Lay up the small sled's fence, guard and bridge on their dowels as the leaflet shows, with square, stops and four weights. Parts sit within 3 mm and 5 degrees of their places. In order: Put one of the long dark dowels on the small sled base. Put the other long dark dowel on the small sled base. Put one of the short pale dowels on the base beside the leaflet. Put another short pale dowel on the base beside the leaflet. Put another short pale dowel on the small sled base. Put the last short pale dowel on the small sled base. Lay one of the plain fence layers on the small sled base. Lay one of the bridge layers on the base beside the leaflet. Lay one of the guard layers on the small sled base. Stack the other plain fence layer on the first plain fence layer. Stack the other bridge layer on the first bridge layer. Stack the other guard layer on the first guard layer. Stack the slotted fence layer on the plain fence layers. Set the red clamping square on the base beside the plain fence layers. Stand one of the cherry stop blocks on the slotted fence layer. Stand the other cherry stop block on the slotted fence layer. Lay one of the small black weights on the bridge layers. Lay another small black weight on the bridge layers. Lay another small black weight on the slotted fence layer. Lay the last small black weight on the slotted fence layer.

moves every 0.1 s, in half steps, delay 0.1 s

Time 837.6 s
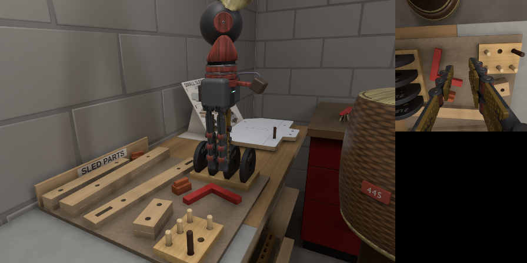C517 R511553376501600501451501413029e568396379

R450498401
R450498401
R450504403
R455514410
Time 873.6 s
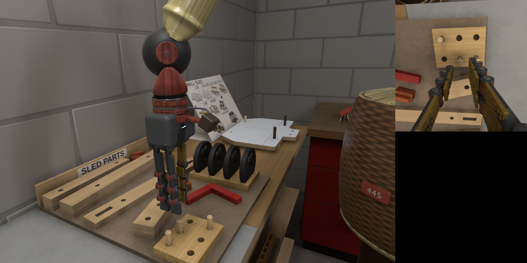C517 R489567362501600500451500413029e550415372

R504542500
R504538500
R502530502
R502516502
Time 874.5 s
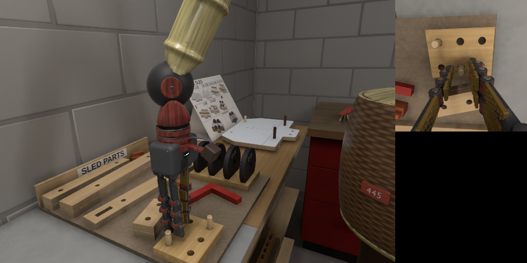C517 R490578362501600501451501413029e546421371

Re486498495
R504496500
hold
hold
hold
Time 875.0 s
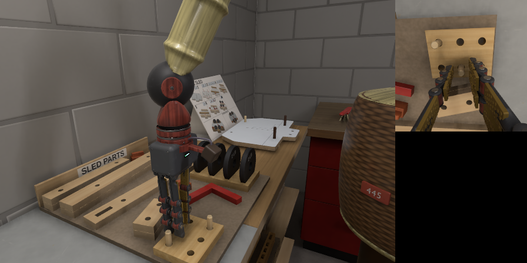C517 R490578362501600501451501413029e546420370

R502496502500500500471
hold
hold
hold
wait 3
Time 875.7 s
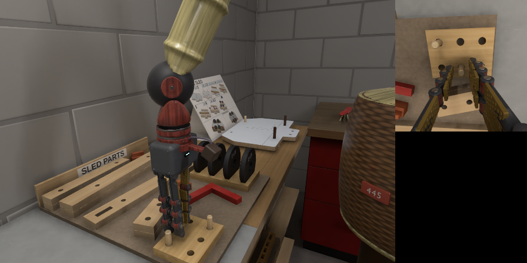C517 R490578362501600501451501413027e546420371

hold
hold
hold
hold
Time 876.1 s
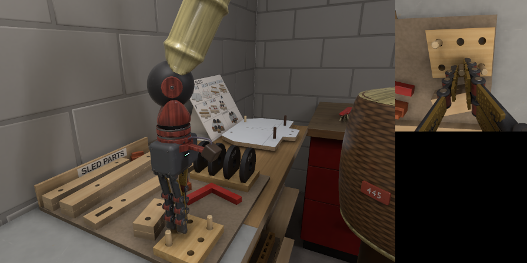C517 R490578362501600501451501413009e546420371

hold
hold
hold
R502472500
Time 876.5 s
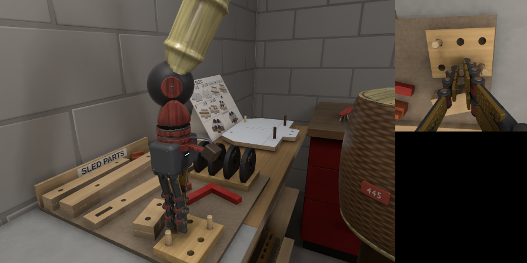C517 R490578362501600501451501413009e546420371

R502446502
R502414504
R507400510
R507390522
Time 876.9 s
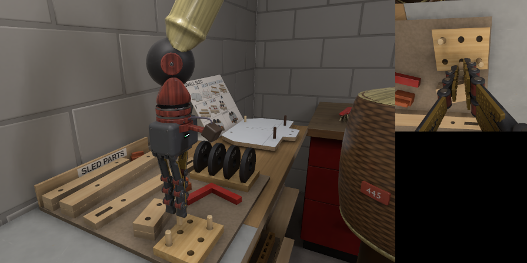C517 R490563363500600501451500413009e553410372

R512396537
R517412559
R523430581
R528454597
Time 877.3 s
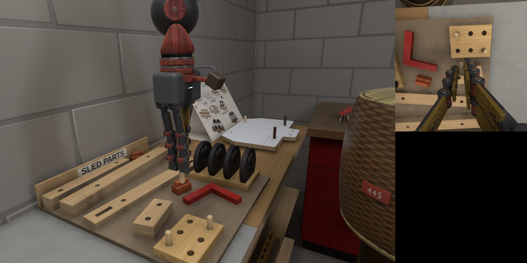C517 R493545374500600500451500413009e563397379

R530474604
R532494608
R532504608
R532508608
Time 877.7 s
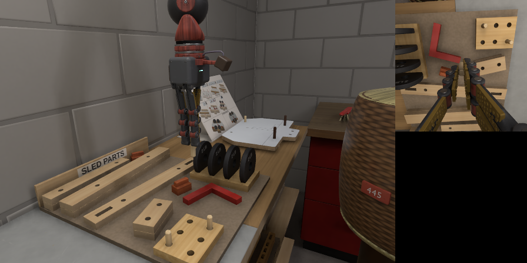C517 R499543395501600500451500413009e567394389

R534508608
R534508608
R534508608
R532508606
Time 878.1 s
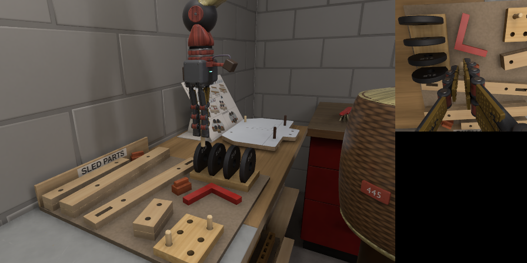C517 R505545418501600499451500413009e569395401

R532508606
R532508606
R534508608
R534508608
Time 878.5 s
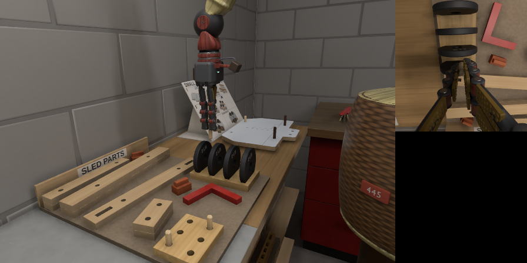C517 R511547440501600499451500413009e571397412

R532508608
R532508606
R534510606
R532508606502498500500
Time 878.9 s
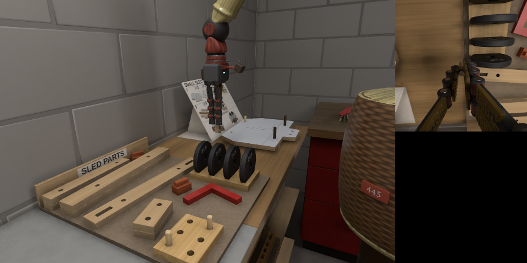C517 R518549462501600499451500413009e573400424

R532508606
R532508606
R534508606
R534508606
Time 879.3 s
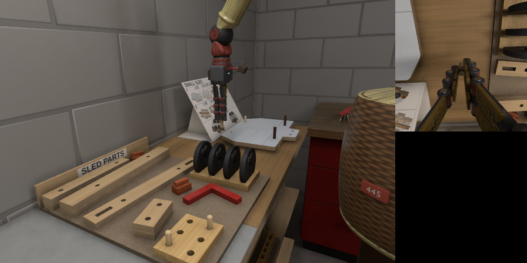C517 R524552484501600499452500412009e576405436

R532508606
R532508606
R532506606
R534508606
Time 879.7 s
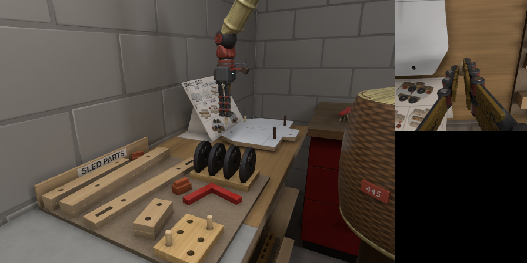C517 R530554506501600499452500412009e579412448

R534510604
R532512604
R532518600
R527540589
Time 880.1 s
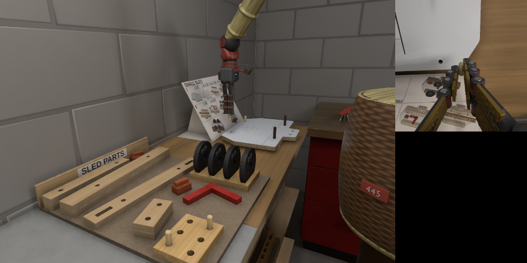C517 R536557528501600499452500412009e582422460

R522562569
R514570541
R507560518
R504534502
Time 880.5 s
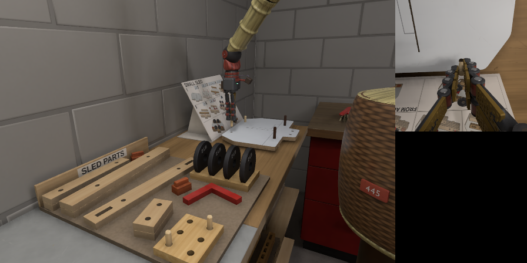C517 R539572538501600499452500412009e582435468

hold
hold
hold
hold
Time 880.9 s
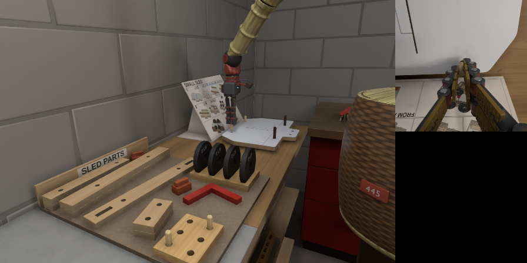C517 R539572538501600500452500412009e582436469

hold
R500504498
R498510496
R498512496
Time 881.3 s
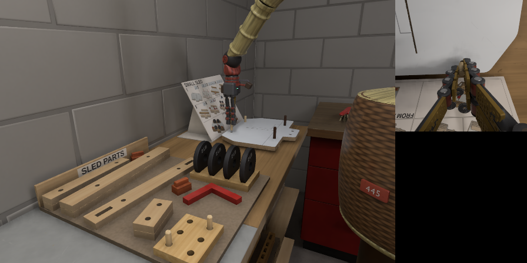C517 R539573538501600500452500412009e581437469

R500508498500500502500
R504506500
R504508500
hold
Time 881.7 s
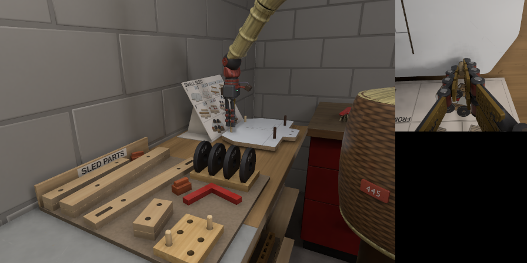C517 R539576538500600500452500412009e581439469

hold
hold
R502506498
R502514498
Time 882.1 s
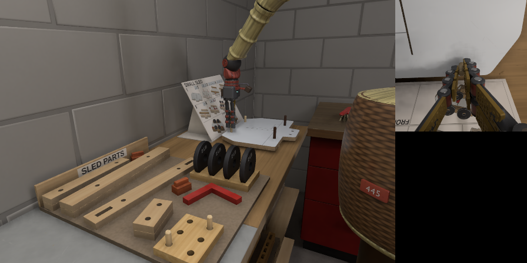C517 R539577538500600500452500412009e581440470

R502514498
hold
hold
R502502500500500500516
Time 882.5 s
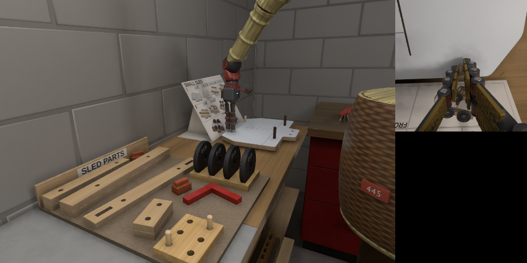C517 R538578538500600500452500412009e580441470

hold
hold
hold
hold
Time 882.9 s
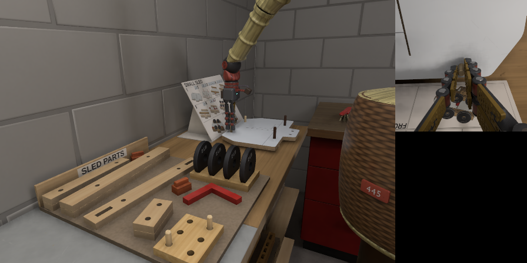C517 R538579538501600499452500412018e580442470

R504494498
hold
hold
hold
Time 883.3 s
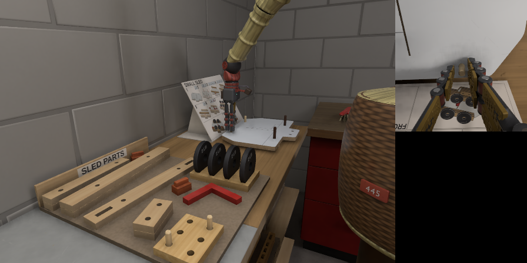C517 R538579538500600500452500412025e580441470

hold
R502472498
R502446496
R497414488
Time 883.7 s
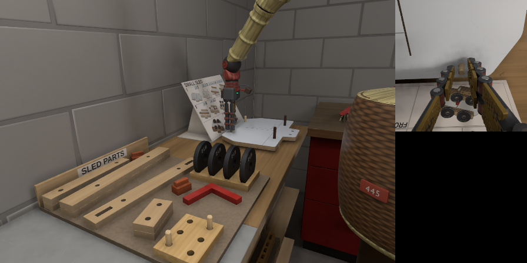C517 R538574538500600500452500412025e581437469

R496406470500500500504
R487410447
R481434421
R474460403
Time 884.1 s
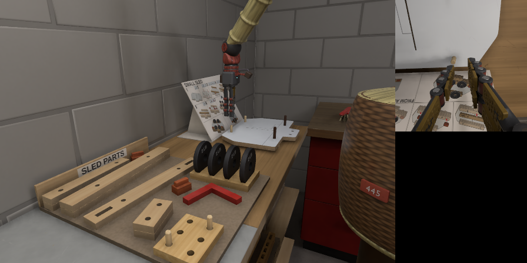C517 R536558528500600501452501412029e582422460

R470478398
R470490394
R470492394
R472494393
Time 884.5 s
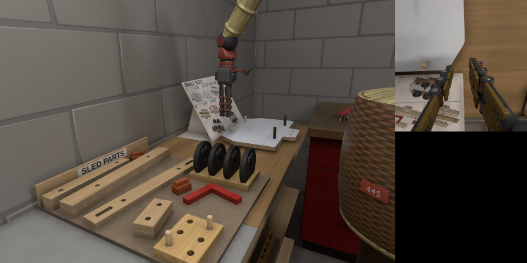C517 R528555504500600501452501412029e578413448

R472492393
R474492391
R472490393
R472494393
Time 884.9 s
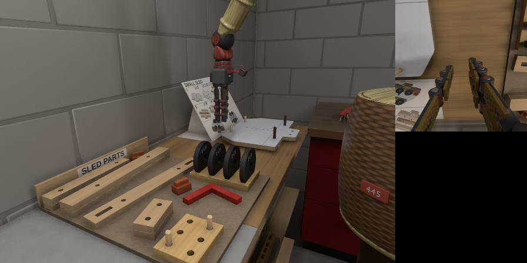C517 R523554485500600501452501412029e575407437

R470492394
R472492393
R472492393
R472494393
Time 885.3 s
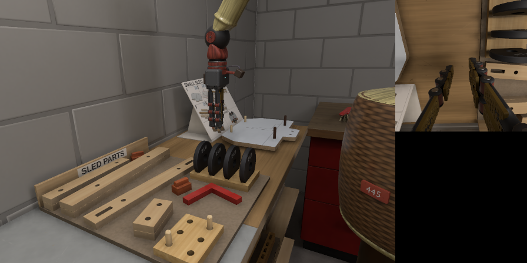C517 R516553463501600501452501412029e571403425

R470492394
R472492391
R472492391
R472494391
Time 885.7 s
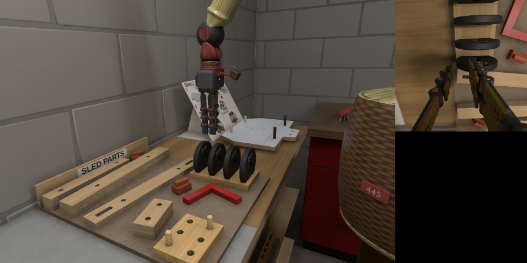C517 R510553441501600501452501412029e568400413

R472492393
R470492394498502502500
R470492394
R472492393
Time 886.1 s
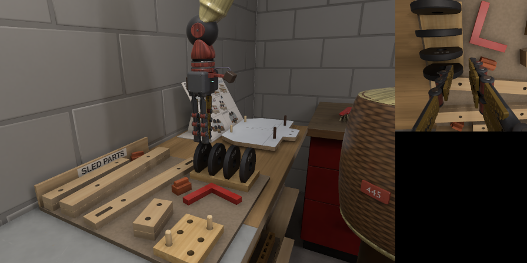C517 R503552416500600501451501413029e565399402

R470492394
R470492394
R470492394
R472492393
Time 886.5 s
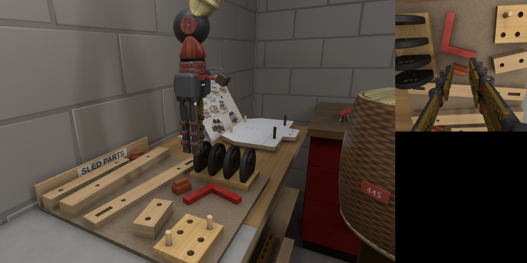C517 R496551395500600501451501413029e562400390

R472492393
R472492393
R470494392
R470496392
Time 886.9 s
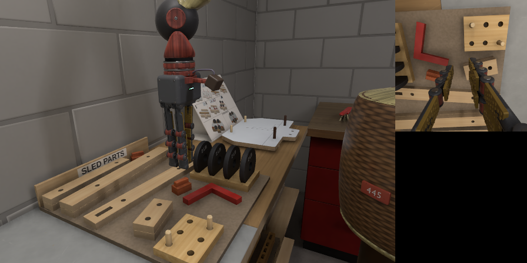C517 R491550375500600501451501413029e559401379

R470502396
R475528409
R482554425
R489566455
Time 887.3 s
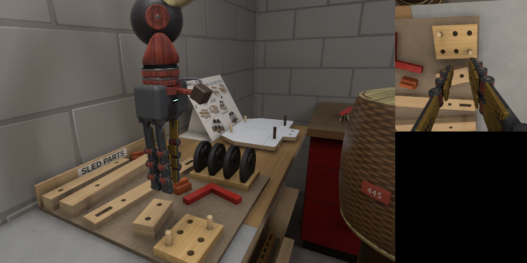C517 R485556356500600501451501413029e554408369

R495558480
R500534498
hold
hold
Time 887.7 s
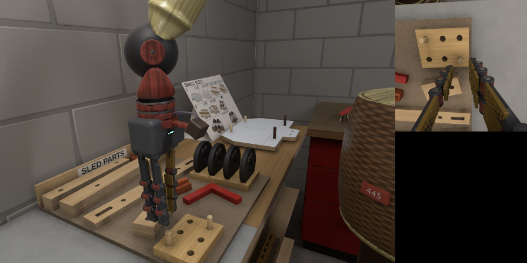C517 R484564353500600501451501413029e550414367

R504496502498500500500
hold
hold
hold
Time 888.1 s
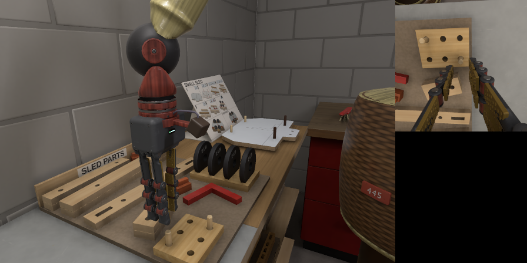C517 R484564353500600500451500413029e550414367

hold
R504518502
R504538502
R506552502
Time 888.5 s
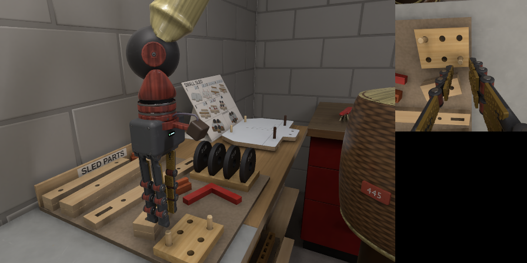C517 R484568353500600500451500413029e548417367

R502546500
R504540502500502500500
R502530502
R504516502
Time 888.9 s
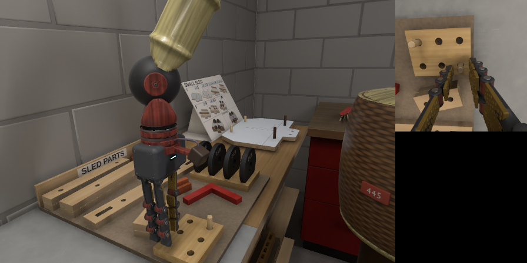C517 R484578353501600500450501413029e545423366

hold
hold
hold
R502498500500500500471
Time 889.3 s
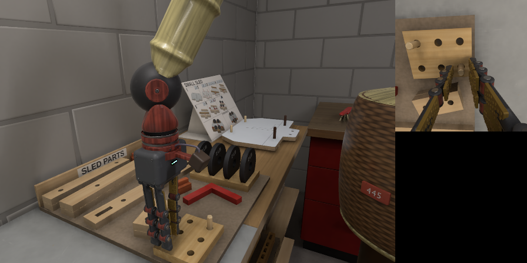C517 R485578353501600500450500413029e544423366

hold
hold
R502496502
hold
hold
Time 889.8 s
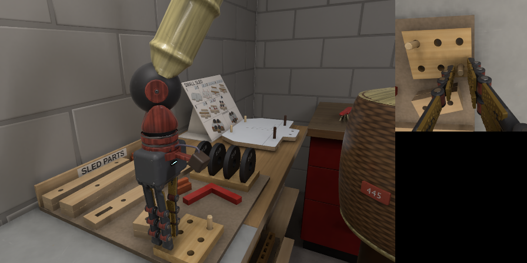C517 R485578353501600500450500413015e544423366

hold
hold
hold
hold
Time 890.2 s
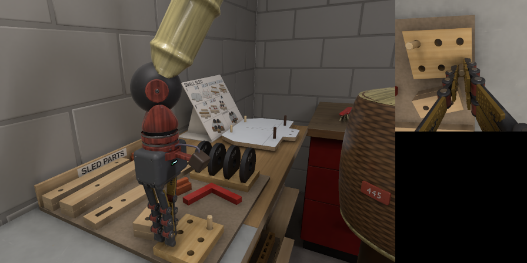C517 R485578353501600500450500413009e544423366

hold
hold
R502472502
R502444502
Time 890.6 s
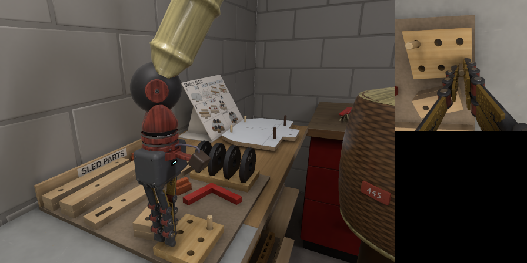C517 R485577353501600500450501413009e545422366

R502412504
R508398508
R515390519
R524394535
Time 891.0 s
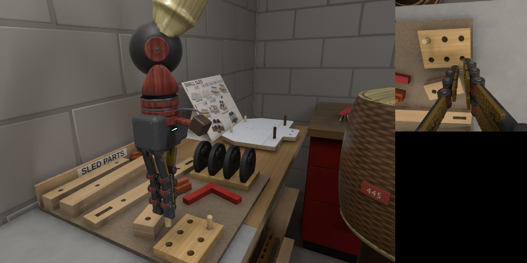C517 R487555356500600500450500413009e554409368

R537410554
R548430571
R559454585
R561474593
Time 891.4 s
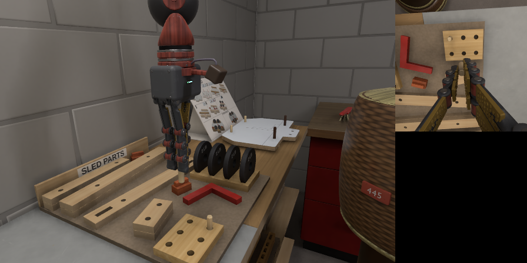C517 R495543368500600499450499413009e565396376

R566492594
R566502594
R568506594
R568506594502498500500
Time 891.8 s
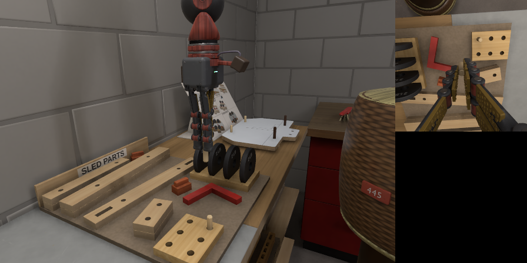C517 R508543387500600499450499413009e573391386

R568506594
R568508594
R568506594
R568506594
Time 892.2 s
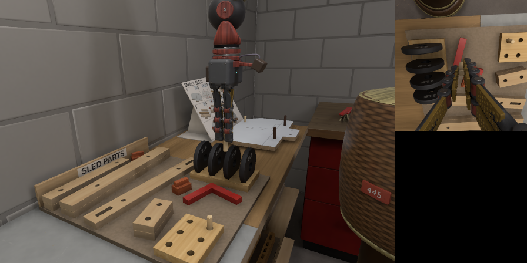C517 R523545409500600499451499413009e579389395

R566506594
R567508592
R567508592
R567506592
